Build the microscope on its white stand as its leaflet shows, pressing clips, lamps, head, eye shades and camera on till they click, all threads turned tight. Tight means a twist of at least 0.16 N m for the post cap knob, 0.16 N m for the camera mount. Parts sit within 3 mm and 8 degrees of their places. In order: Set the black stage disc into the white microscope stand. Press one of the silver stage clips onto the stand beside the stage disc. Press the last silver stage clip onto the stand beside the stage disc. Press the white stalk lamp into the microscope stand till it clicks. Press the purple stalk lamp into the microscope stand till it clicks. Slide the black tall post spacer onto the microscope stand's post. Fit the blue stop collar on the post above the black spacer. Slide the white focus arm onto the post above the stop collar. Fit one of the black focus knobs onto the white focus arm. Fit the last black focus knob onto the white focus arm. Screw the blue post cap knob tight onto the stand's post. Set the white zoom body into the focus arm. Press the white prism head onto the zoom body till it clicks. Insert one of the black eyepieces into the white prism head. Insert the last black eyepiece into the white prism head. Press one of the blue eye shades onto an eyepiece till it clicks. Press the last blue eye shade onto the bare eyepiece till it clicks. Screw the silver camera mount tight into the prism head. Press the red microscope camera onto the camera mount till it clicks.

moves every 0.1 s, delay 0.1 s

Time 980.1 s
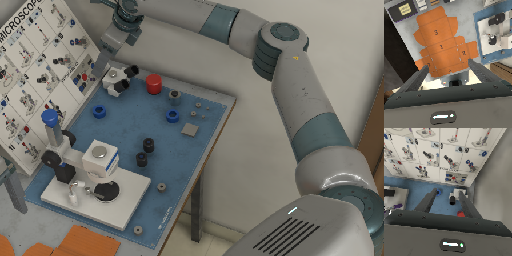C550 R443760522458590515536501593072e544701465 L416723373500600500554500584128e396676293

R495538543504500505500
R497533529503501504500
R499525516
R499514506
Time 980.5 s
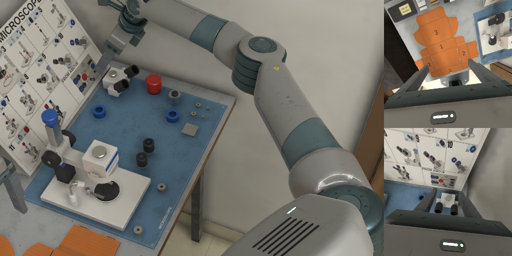C550 R442771534454587517537501593072e535707463 L415723373500600500554500584128e396676293

hold
hold
R500499498501500500500
hold
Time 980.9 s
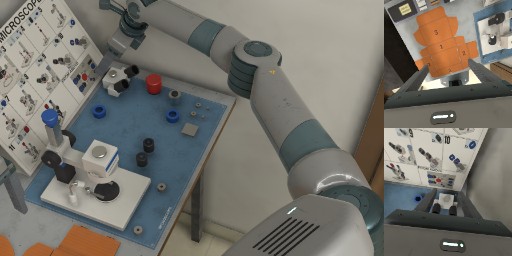C550 R442773535454587518537500593072e534708462 L416723373500600500554500584128e396676293

hold
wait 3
R502498497
hold
hold
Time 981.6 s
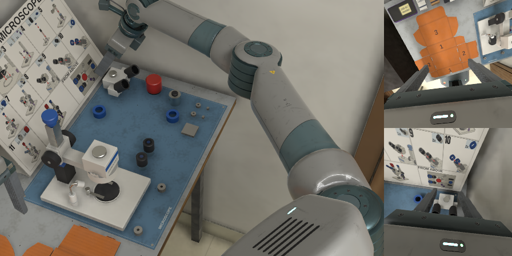C550 R442773534454587519537500593072e535708462 L416723373500600500554500584128e396676293

hold
hold
R501504497
R501511497500501500500
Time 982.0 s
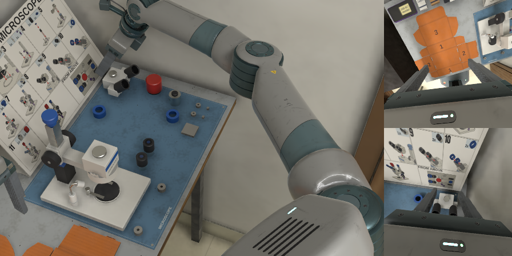C550 R442774534454587519537500593072e535708462 L416723373500600500554500584128e396676293

R501523497
R501531498
R501530498
R501523498
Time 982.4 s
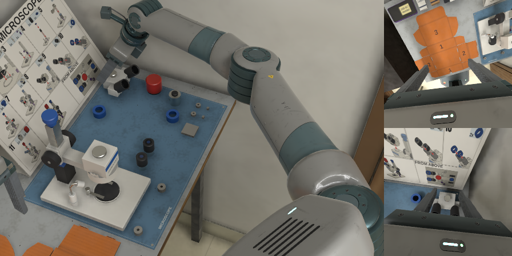C550 R442783534454587519538500593072e533713461 L416723373500600500554500584128e396676293

R501513498
hold
hold
R501498498500500500460
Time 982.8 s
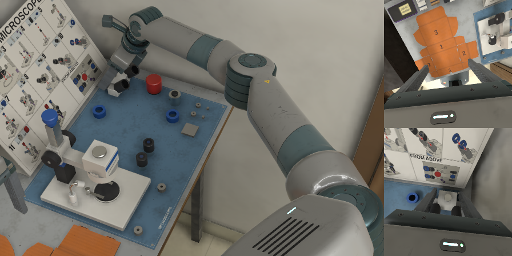C550 R442786534454587519538500593072e532715460 L416723373500600500554500584128e396676293

R501498498500500500460
R501498498500500500460
R501498498500500500490
R501498498500500500490
R501498498500500500490
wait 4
R501491497e497494500
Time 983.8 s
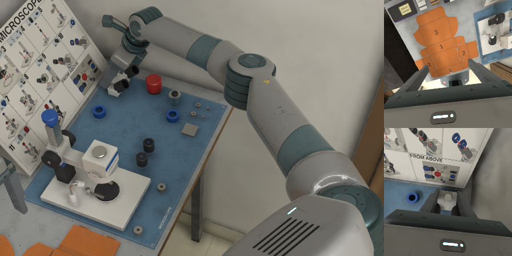C550 R442786534454587519538500593056e532715460 L416723373500600500554500584128e396676293

R501483495e502490503
R501470485e518484508
R501459471
R502453456
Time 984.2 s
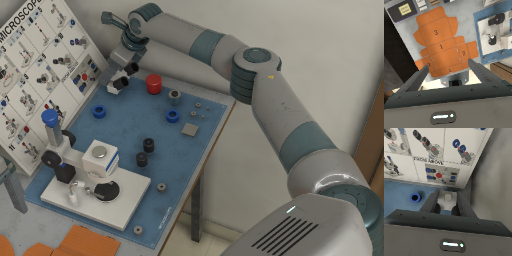C550 R442780531454587519538500593056e539710463 L415723373500600500554500584128e396676293

R503453446
R502455439
R502458436
R501459434
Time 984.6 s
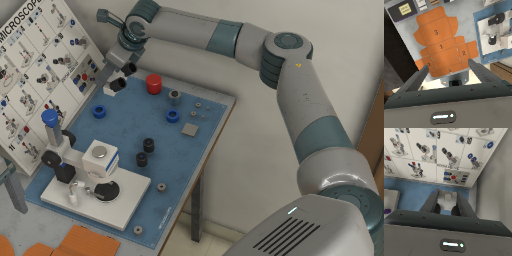C550 R443765513454587519538499592056e553704466 L416723373500600500554500584128e396676292

R502461433
R501461433e513484502
R502463433e511486501
R501464432500500501500e505485501
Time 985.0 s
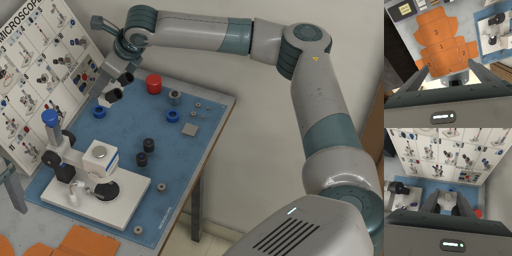C550 R444754492454587519538500592056e560699467 L416723373500600500554500584128e396676293

R502465432
R502466431
R501467431
R501468430
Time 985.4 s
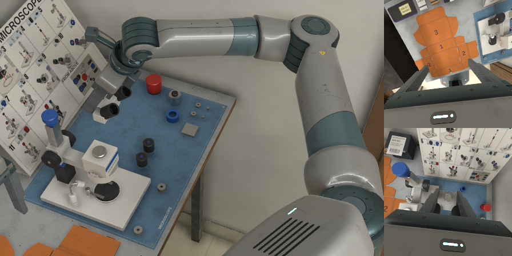C550 R445743470453586520538499592056e560695467 L416723373500600500554500584128e396676293

R501471430
R501479433
R501488438
R500500455e481498499
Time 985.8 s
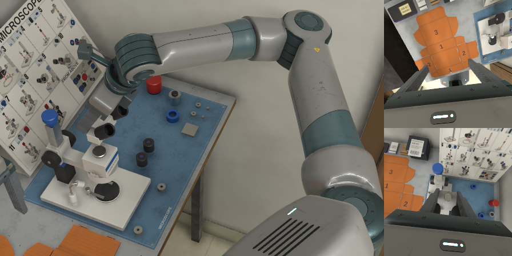C550 R445736449453586520538499592056e554692467 L416723373500600500554500584128e396676293

R500508473
R500509489
hold
hold
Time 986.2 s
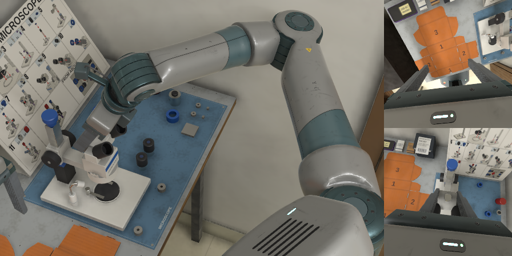C550 R445739442453586519538500592056e552693467 L416723373500600500554500584128e396676293

R501498498
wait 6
R500498499
hold
hold
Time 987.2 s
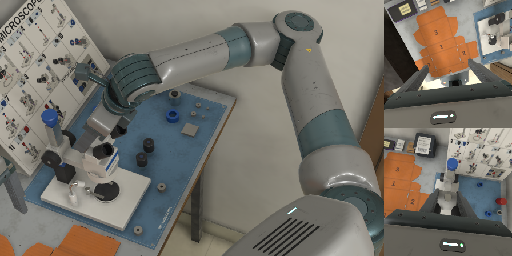C550 R445739442453586519538500592056e552693467 L416723373500600500554500584128e396676293

hold
R501501499
R501505499500499501500
R501508499
R501509499
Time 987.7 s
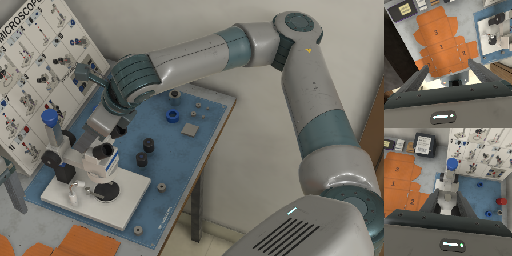C550 R445740443453586519538500593056e553694467 L416723373500600500554500584128e396676293

R501508498
R501506498
hold
R500502499
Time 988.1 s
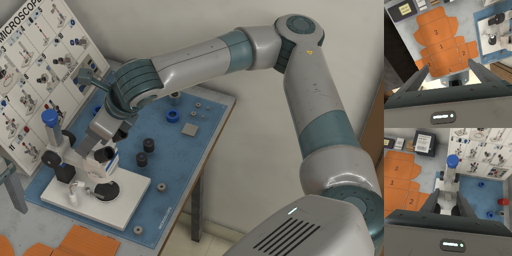C550 R445743443453586519537500593056e553695467 L416723373500600500554500584128e396676293

hold
hold
R499504499
R498508499
R498512500
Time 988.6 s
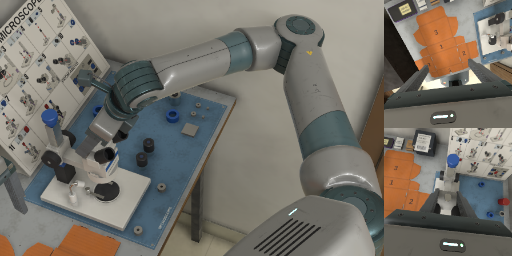C550 R445743443453586519537500593056e553695467 L416723373500600500554500584128e396676293

R497515500
hold
hold
hold
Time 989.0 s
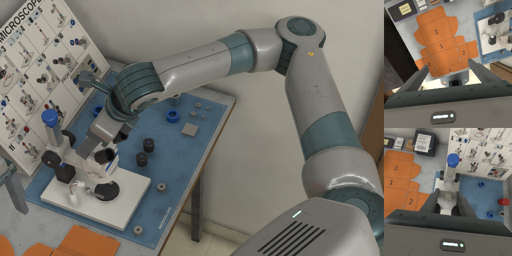C550 R445744442452586520537500593056e553696467 L416723372500600500554500584128e396676293

R498510500
R499506499
R500501499
R501497498
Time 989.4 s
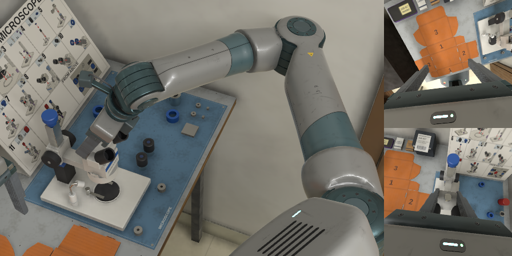C550 R445744442452586519537500593056e553696467 L416723373500600500554500584128e396676293

hold
hold
R501497498
hold
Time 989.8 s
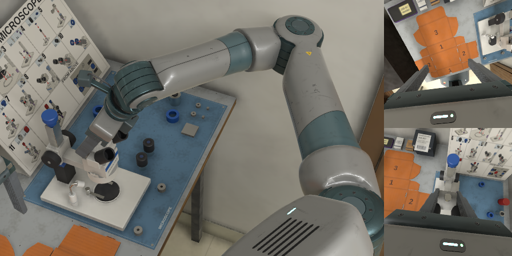C550 R445744443452586519537500593056e553696467 L415723373500600500554500584128e396676293

hold
hold
R501498498500500500515
hold
hold
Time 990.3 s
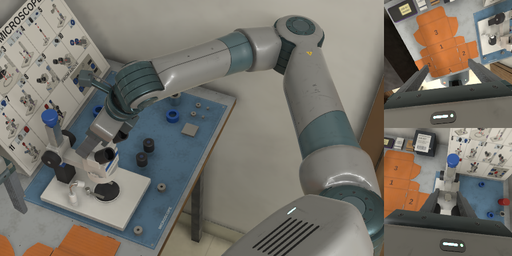C550 R445743443452586519537500593070e554695467 L415723373500600500554500584128e396676293

hold
R502497498
R505492497
R510483495499501499500
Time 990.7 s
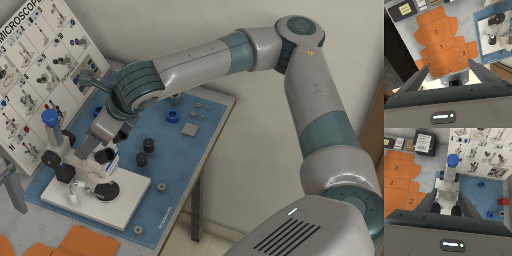C550 R446743442452586519537500593071e554695467 L416723373500600500554500584128e396676293

R515475494498502498500
R520471499495506496500
R524474509491510493500
R526480520488514491500e510485500
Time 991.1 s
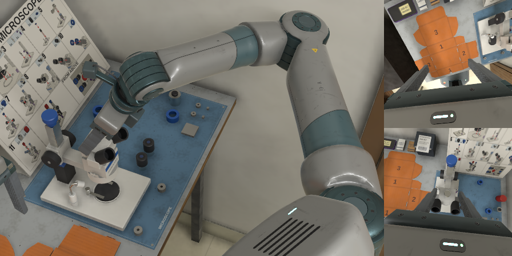C550 R451736442455588518541502591071e556691467 L416723373500600500554500584128e396676293

R526487528486515489500e510487500
R525492531485516489472
R525497533485516488500
R524501533485516488500
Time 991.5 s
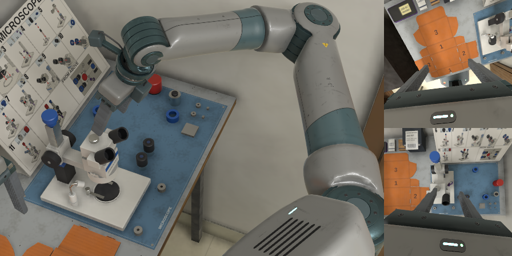C550 R459732451469594510556510582053e560687467 L416723373500600500554500584128e396676293

R522506533486516488500
R521512531486516488500
R519518528486516489500
R517525522486516489500
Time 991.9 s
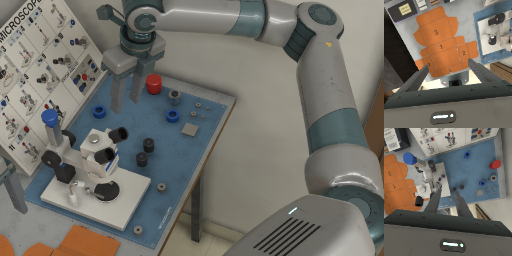C550 R466734462483598498572514568043e561689467 L416723373500600500554500584128e396676293

R513532514486516489500
R510537505486516488500
R506540498486516488500
R504541492486516488500e480516499
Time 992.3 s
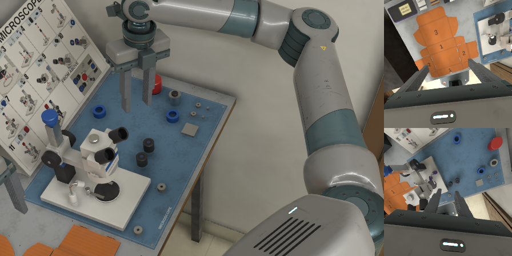C550 R470745467494598483585514551043e557693467 L416723373500600500554500584128e396676293

R502540488486516489500e482518498
R501539486486516489500e480517498
R500539485485516489500
R500538486486516489500
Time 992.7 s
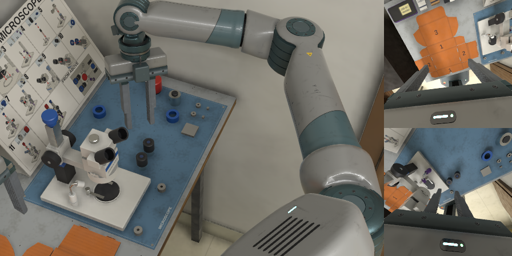C550 R471759464502594467594509533043e552699466 L416723373500600500554500584128e396676293

R499535489487515490500
R500531491490512492500
R500524494493509494500
R501516495496505497500
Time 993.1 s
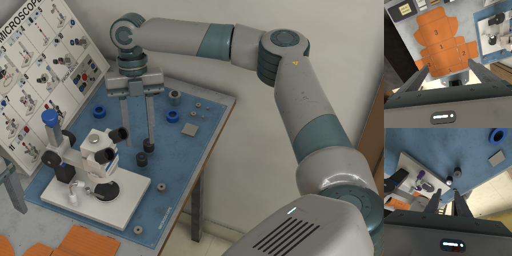C550 R471771461506588453599502516043e547705465 L415723373500600500554500584128e396676293

hold
R501503498
hold
R500499499
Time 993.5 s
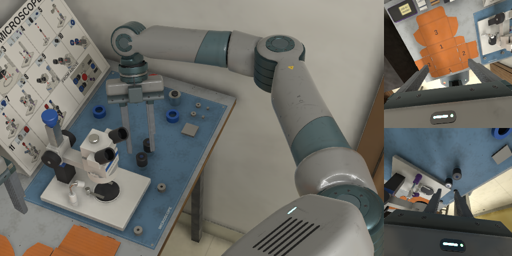C550 R471774460507587450599500513043e547707465 L416723373500600500554500584128e396676293

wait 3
R500503499
R500509498
R500518498
R500524498
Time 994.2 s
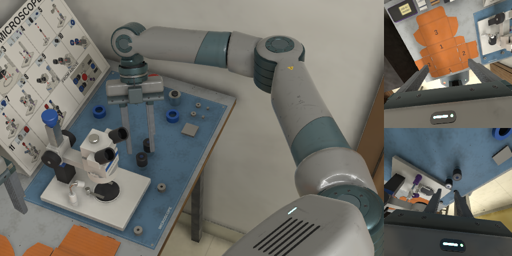C550 R470776460506587450599500513043e546708465 L416723373500600500554500584128e396676293

R500523499
R500518499
R500510499
hold
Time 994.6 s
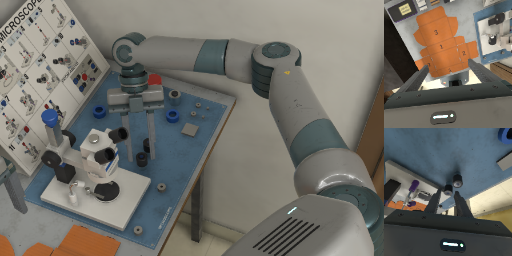C550 R470783460507587450599500513043e545711464 L416723373500600500554500584128e396676293

hold
R501499498500500500460
R501499498500500500460
R501499498500500500460
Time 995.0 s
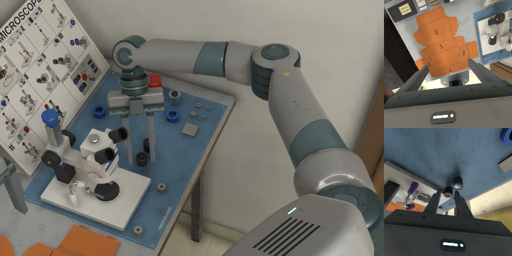C550 R470784460506587450599500513027e545711464 L416723373500600500554500584128e396676293

hold
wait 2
R500492499
R501484498
R503469495503497504500e511485504
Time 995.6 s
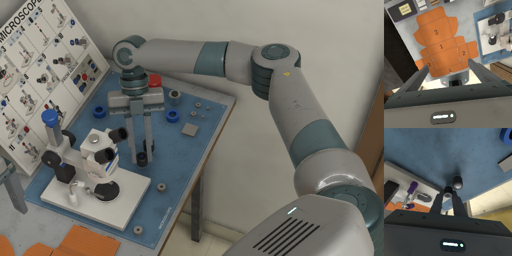C550 R470782460507587450599500513026e546711464 L416723373500600500554500584128e396676293

R506458491506494508500e523478506
R509448486509490512500
R512443482511488515500
R513442478512487516500
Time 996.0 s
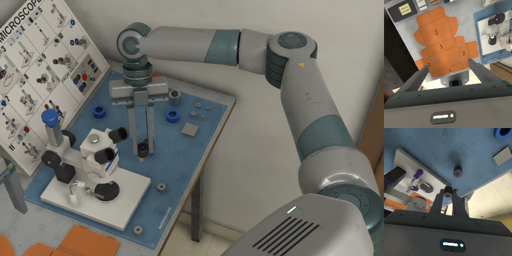C550 R473768457500591459597510523026e556703466 L416723373500600500554500584128e396676293

R514442476512487517500
R514442475512487517500
R514442474512486517500
R514442473513486516500
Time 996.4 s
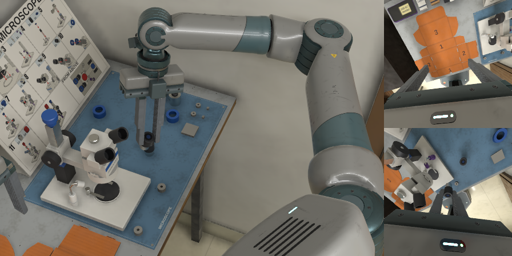C550 R477749449487595472589524539026e571696466 L416723373500600500554500584128e396676293

R513442472513486516500
R511442471512487516500e526481496
R506445472512487517500
R491463479511487516500
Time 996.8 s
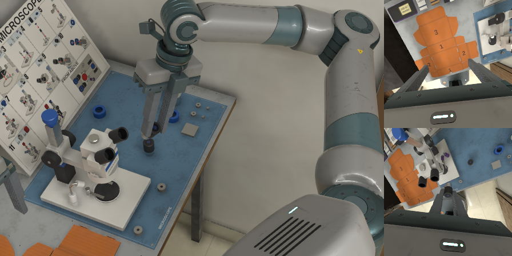C550 R481730441472595483576532556026e581690465 L416723373500600500554500584128e396676293

R477486488510488514500
R472503497507492509500
R477510502504496505500
R487508502
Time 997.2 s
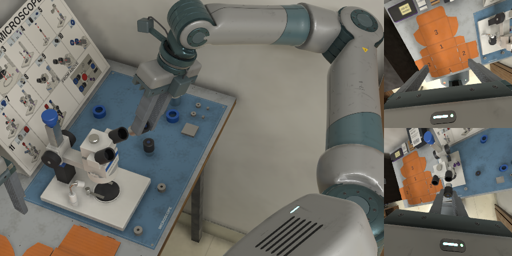C550 R474728438462592488565535567026e579690466 L415723373500600500554500584128e396676293

hold
hold
hold
hold
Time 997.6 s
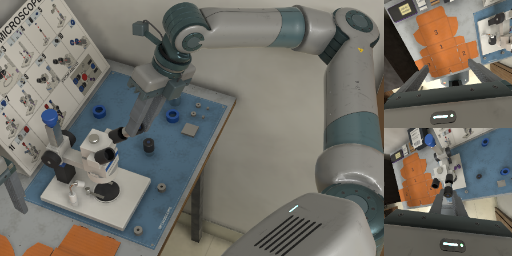C550 R473729439461592489565536567026e578690466 L416723373500600500554500584128e396676293

hold
R500499499
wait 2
R498501500
R496504501
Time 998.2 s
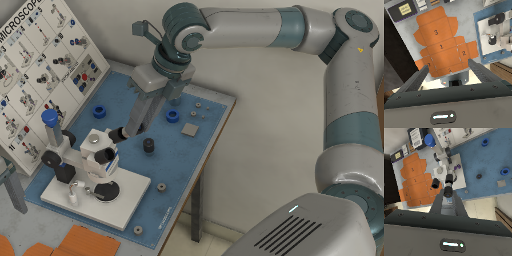C550 R472729439462592489565536567026e578690466 L416723373500600500554500584128e396676293

R494506501
R493506502
R494505501
R495504501
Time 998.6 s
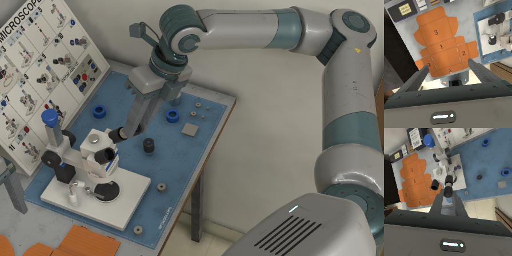C550 R470731440462592489565536567026e576691466 L416723373500600500554500584128e396676293

hold
hold
hold
hold
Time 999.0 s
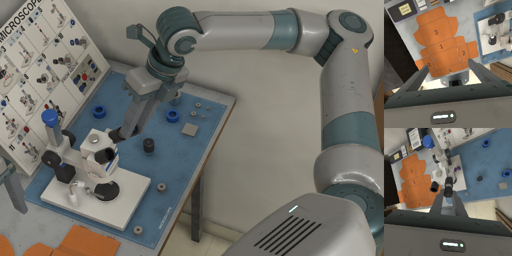C550 R469733440462592489565536567026e576692466 L416723373500600500554500584128e396676293

R498502500
R496504501
R494506501
R493506502
R495504501
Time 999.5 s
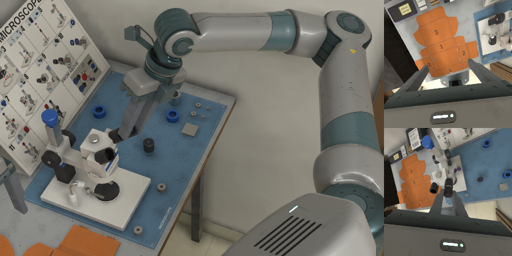C550 R468734441462592488565536567026e574693466 L416723373500600500554500584128e396676293

hold
R499501499
hold
hold
R500500499500500500512
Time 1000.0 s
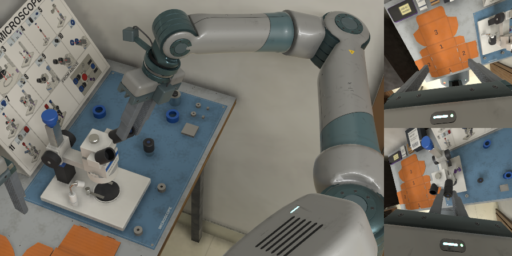C550 R467735441461592488565536567026e574693466 L416723373500600500554500584128e396676293

R501498499
R503493499
R506486499
R513476501
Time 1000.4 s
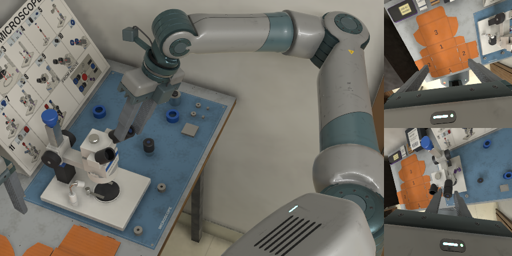C550 R467734442462592488565536567038e575692466 L415723373500600500554500584128e396676293

R520472504499501499500
R531483508496505494500
R538502513492508489505
R538521517489511486500
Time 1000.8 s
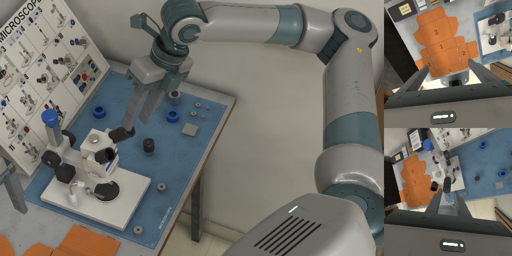C550 R474728444464592487568535564038e580690465 L416723373500600500554500584128e396676293

R532534521488512484500
R522541523488512484500e498508501
R513545525488512484500e488510502
R503544527488513484500e477512504
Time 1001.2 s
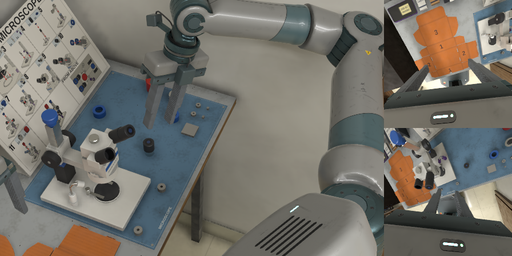C550 R484739451478595478581530550043e582693465 L416723373500600500554500584128e396676293

R497543527488513484500e467513505
R491542528489513483500e458514505
R487541527489512484500
R483539526489512484500
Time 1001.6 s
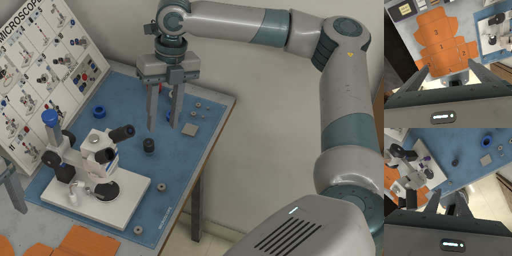C550 R483753460492594466592520534043e570697466 L416723373500600500554500584128e396676293

R481539525489512484500
R481537521490512485500
R483535517492511487500
R488528511494508491500
